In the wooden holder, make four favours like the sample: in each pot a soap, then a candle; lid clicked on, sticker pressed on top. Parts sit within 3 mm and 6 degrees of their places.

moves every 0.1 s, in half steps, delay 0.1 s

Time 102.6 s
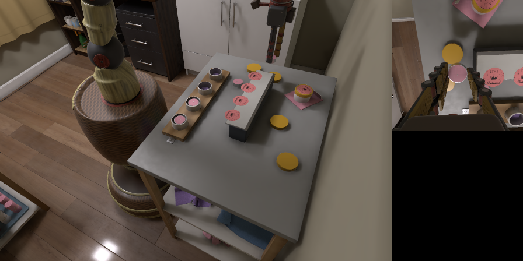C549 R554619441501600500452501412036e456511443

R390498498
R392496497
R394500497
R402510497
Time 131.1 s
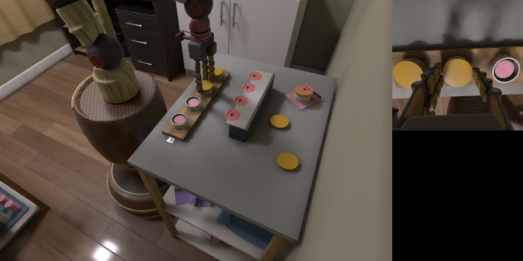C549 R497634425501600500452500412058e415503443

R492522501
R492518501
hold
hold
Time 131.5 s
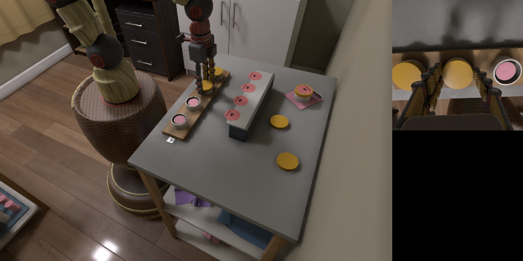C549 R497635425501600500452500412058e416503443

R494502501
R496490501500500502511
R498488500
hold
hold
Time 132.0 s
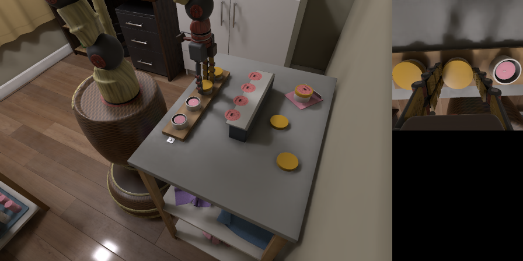C549 R497634425500600500452500412057e415503443

hold
hold
hold
hold
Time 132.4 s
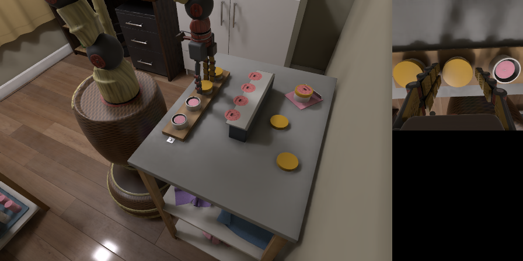C549 R497634425500600500452500412069e416503443

R498494498
R499476496
R507456493500500500505
R532446476
R559450457
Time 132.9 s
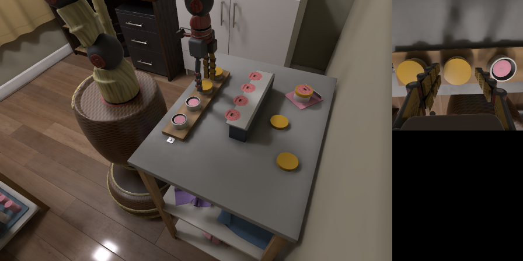C549 R498628424500600500452500412069e414502443

R577462441
R582474436
R584484436
R584492436
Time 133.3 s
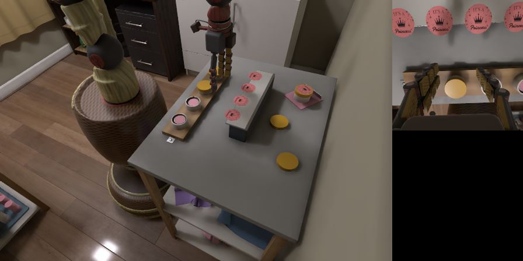C549 R515621412499600501452500412074e430503438

R586496436
R586498436
R586498436
R586498436
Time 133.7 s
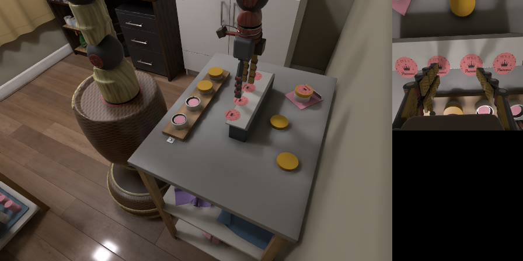C549 R531621401499600501452500412074e443507432

R584498438
R583504440
R570524449
R550544462
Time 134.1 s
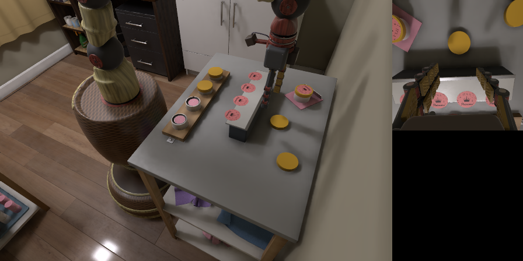C549 R551622386499600501452500412074e463517422

R529546479
R513532492
R504514499
hold
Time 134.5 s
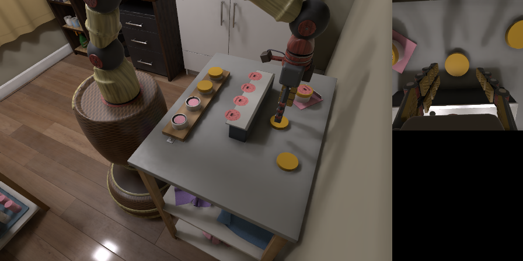C549 R557630381499600501452500412074e468521419

hold
hold
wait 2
R498498502
R499498504
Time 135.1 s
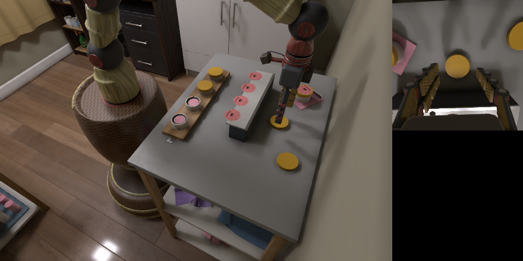C549 R558631382500600500452500412074e468521419

hold
hold
hold
R496510499
R496526499
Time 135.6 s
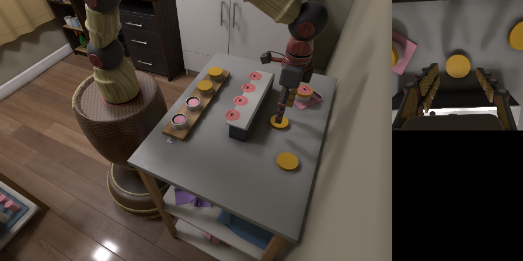C549 R558631382500600500452500412074e468521419

R498538500
R500540500500500500492
R498532500
R498520500
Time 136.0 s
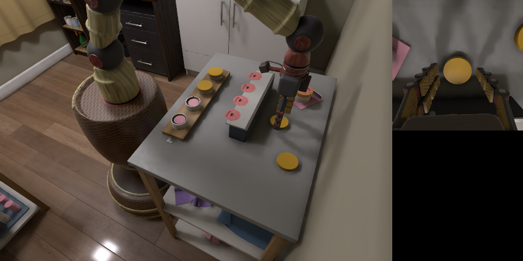C549 R558640382499600500452500412074e471524418

R496506501
hold
hold
R500498502500500498485
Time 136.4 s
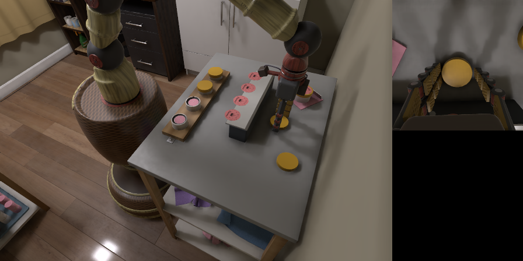C549 R557641381500600500452500412065e471524418

hold
R498496500500500500500
hold
R498496500
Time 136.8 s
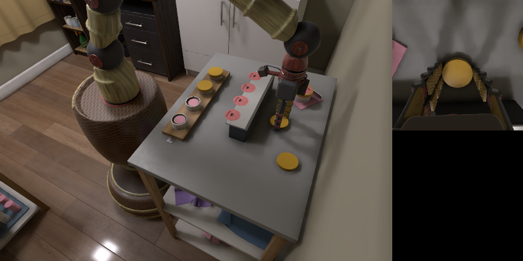C549 R557642381500600500452500412058e471524418

hold
R498496502500500500490
hold
hold
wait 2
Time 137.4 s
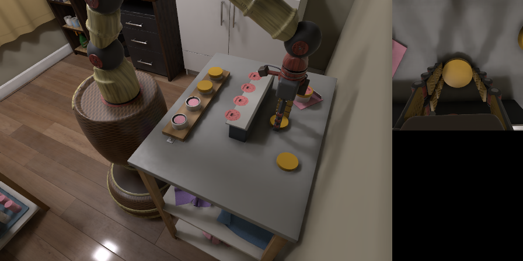C549 R557642382500600500452500412058e471524418

hold
R498476500
R496454501
R492424501
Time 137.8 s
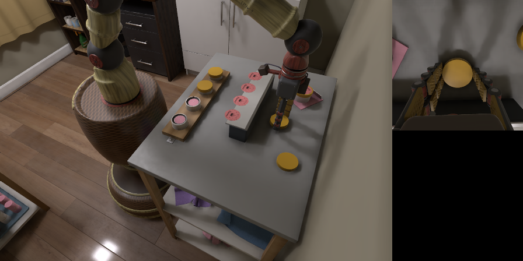C549 R557637382500600500452500412058e470523418

R483412505
R461416511
R438436517
R419462523
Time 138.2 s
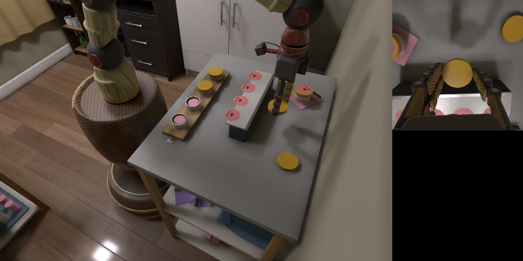C549 R550622384501600500452500412058e460515422

R405484527
R399498528
R399498528
R399498528
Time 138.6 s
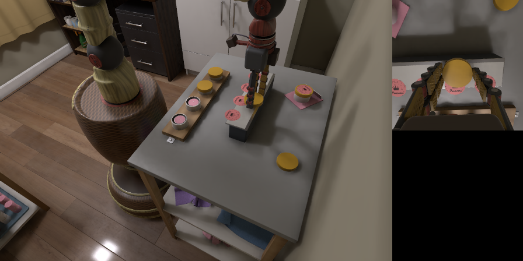C549 R530620389501600500452501412058e443507429

R399498528
R399498528
R401500528
R409510525
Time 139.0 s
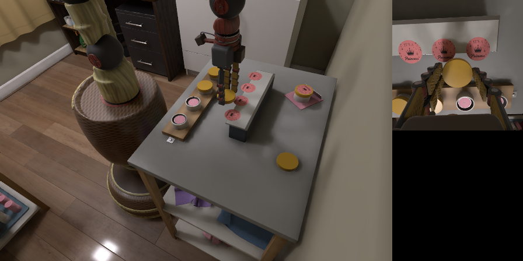C549 R509621395501600500452501412058e426503436

R422520520
R446522514
R467516508
R485506505
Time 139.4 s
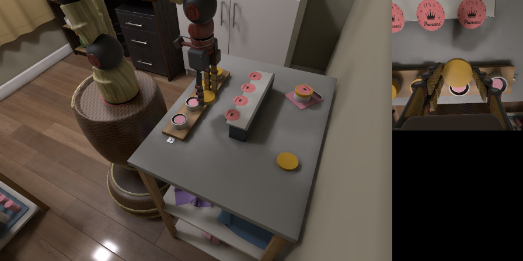C549 R497625399500600500452500412058e418502440

R494500501
hold
hold
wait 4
R485502505
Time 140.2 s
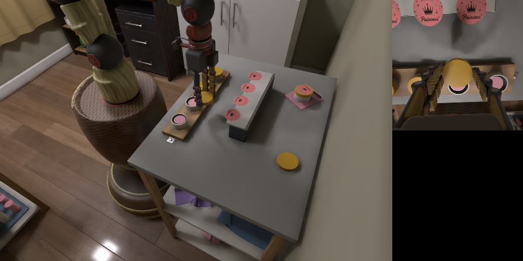C549 R496625399500600500452500412058e418502440

R472506513
R459510522
R458510524
R463510519
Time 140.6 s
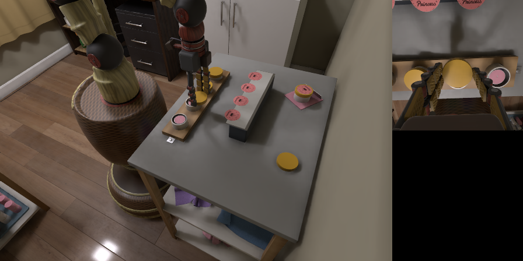C549 R489628403500600500452500412058e412502443

R474508513
R487510506
R494514503
R498518500
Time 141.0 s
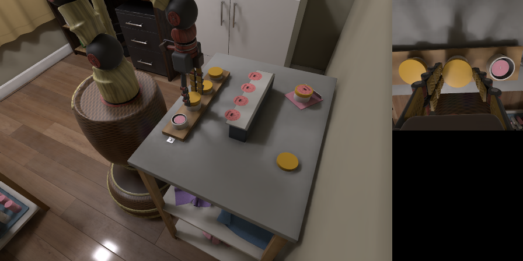C549 R486631405500600500452500412058e410502443

R498516498
R498514500
R496512501
R496512501
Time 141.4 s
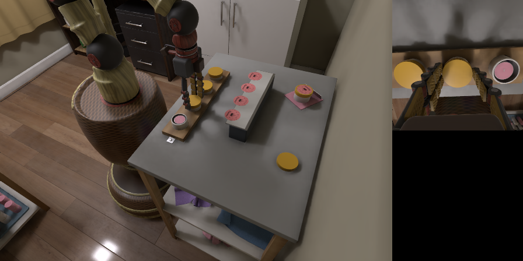C549 R486634405500600500452500412058e412502443

R496516501
R494522501
R494524501
R494522501
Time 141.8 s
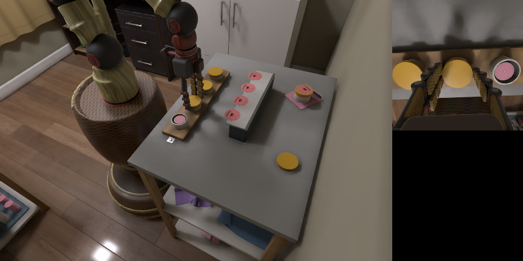C549 R486635405501600500452500412058e413503442

hold
hold
R496500501
R498490500500500500511
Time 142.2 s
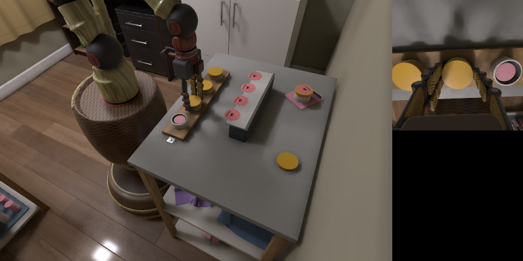C549 R486635405501600500452500412057e413503442

R498488500
R498488498500500500500
hold
hold
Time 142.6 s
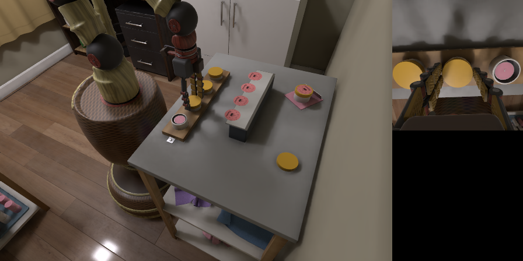C549 R486634405500600500452500412067e412502443

hold
R500494500
R502476498
R507456493500500500505
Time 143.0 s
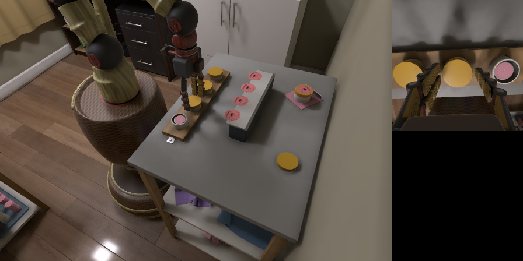C549 R486632404500600500452500412069e411502443

R529446470
R556450447
R573464432
R578474427
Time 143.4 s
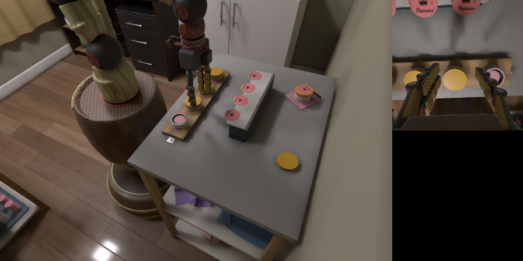C549 R494623397500600500452500412071e414501441

R578484425
R578492425
R578496427
R580498427
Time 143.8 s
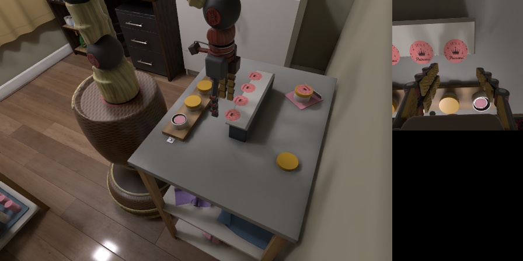C549 R513621379499600501452501413074e435505428

R580498427
R580498425
R580498425
R578502427
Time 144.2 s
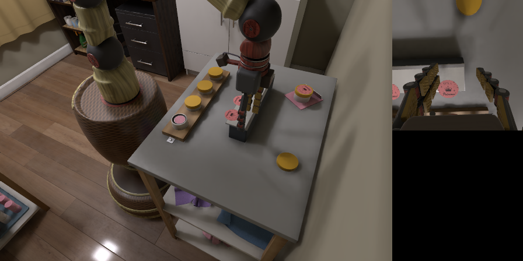C549 R530621363499600501452501413074e450512416

R579514431
R575528434
R568536437
R559534445
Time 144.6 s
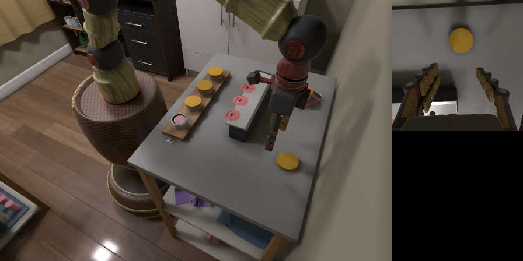C549 R547626349499600501452501412074e466524405

R544524462
R528516477
R512504490
hold
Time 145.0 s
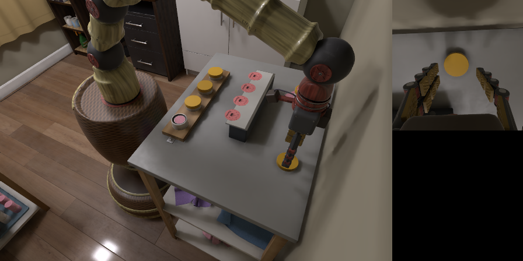C549 R554631342500600501452501412074e472530400

hold
hold
hold
hold
R499496504
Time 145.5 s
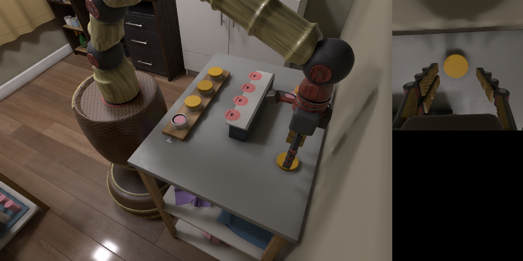C549 R554631342500600500452500412074e472530400

hold
R499496504
hold
hold
hold
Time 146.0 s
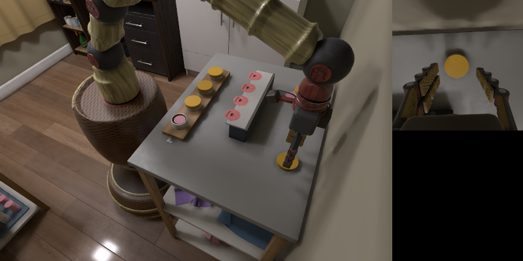C549 R554631342500600500452500412074e472530400

R498510502
R499524504
R499538504
R501538504498500500492
R498532502
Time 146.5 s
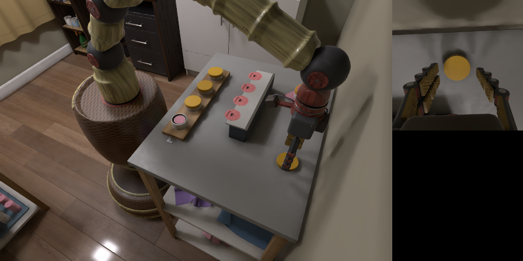C549 R554636343500600500452500412074e473532399

R498520502
R498508502
hold
hold
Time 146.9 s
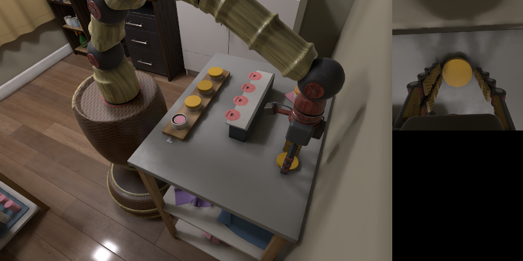C549 R554642343500600500452500412066e474534399

R498496502500500500486
hold
hold
hold
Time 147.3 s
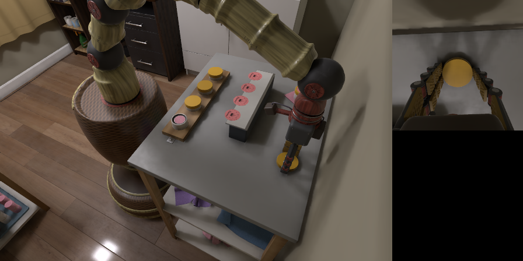C549 R554642343500600500452500412058e474534399

hold
hold
R498496500500500498490
hold
hold
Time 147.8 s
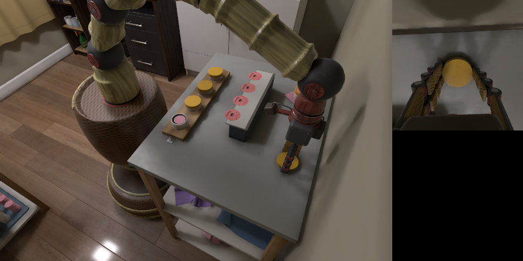C549 R554641343500600500452500412058e474533399

hold
hold
hold
hold
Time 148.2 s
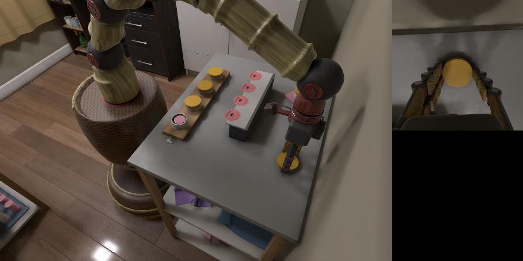C549 R554641343500600500452500412058e474533399

R498476502
R495454505500498500500
R478430514500494500500
R458426528500488500500
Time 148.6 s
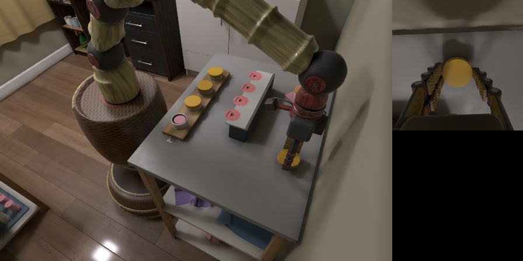C549 R553634344500600500453500412058e471530401

R440428539500480500500
R425442548500476502500
R420456553500474502500
R417468556500472502500
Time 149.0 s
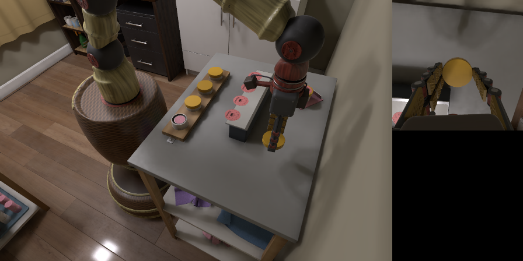C549 R541623352501600499466500406058e461520408

R413482558500472502500
R411492559502472502500
R411498559503470504500
R413498556500470502500
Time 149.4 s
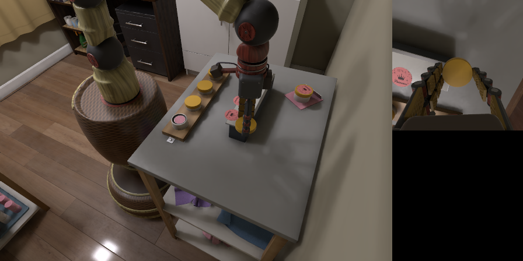C549 R520620365501600500489500401058e442508420

R411498559500470502500
R411496559500472502500
R409496559500472502500
R413502556500472502500
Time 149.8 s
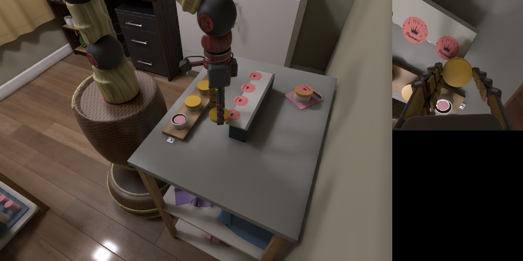C549 R502620377501600499510499400058e426503432

R420512553500474502500
R433522545500478502500
R451522531502484502500
R469514520502490502500
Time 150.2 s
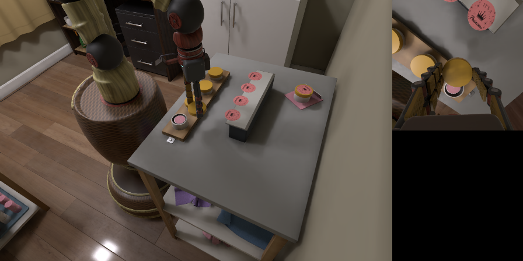C549 R489624386501600499525499403058e417502438

R485506509
R494500503500498500500
hold
hold
hold
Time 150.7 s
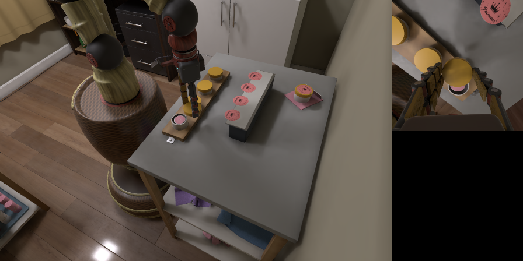C549 R486625388500600500528500404058e415502440

hold
R498496498
hold
R498498498
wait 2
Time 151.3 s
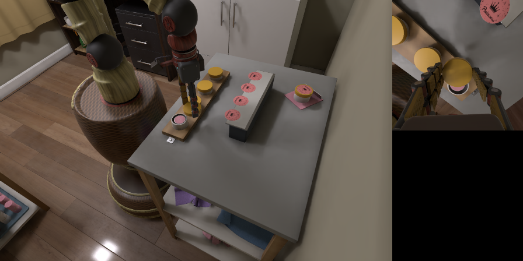C549 R486625387500600500528500404058e415502440

hold
R483500497
R468506492
R455510488
R451512487
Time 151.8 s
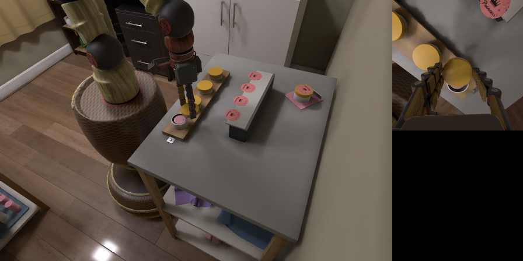C549 R482627386501600501528500404058e413502441

R459510489
R470508493498500502500
R483510497
R494514499
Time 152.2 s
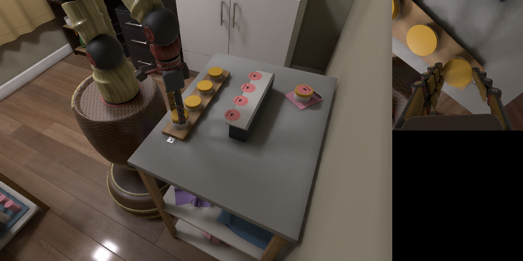C549 R475629384501600500528500404058e411502442

R498516500
R498514500
R496514503
R496512503
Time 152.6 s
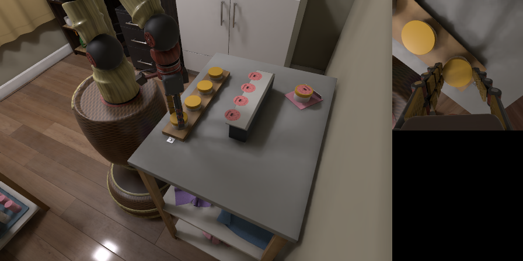C549 R474632384500600500528500404058e412502441

R498512502
R496516503
R496522503
R494524503
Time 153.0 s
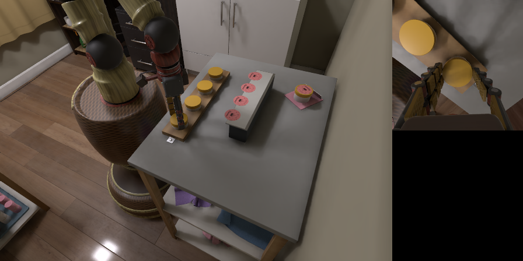C549 R474634384500600499528499404058e413503440

hold
hold
hold
R496502503
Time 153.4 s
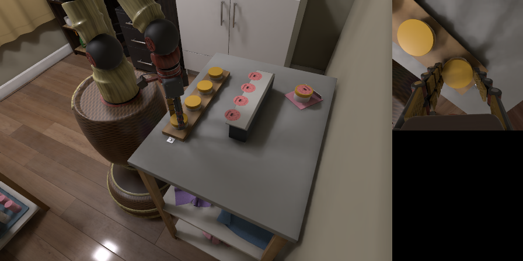C549 R474635384500600499528499404058e413503440

R498492500502500502510
R498488500
R498490500500500500500
hold
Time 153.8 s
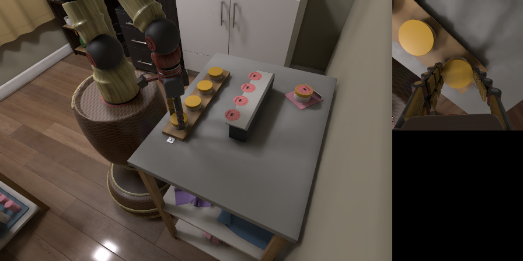C549 R474634384500600500528500404061e413503440

hold
hold
R498494500
R498476500
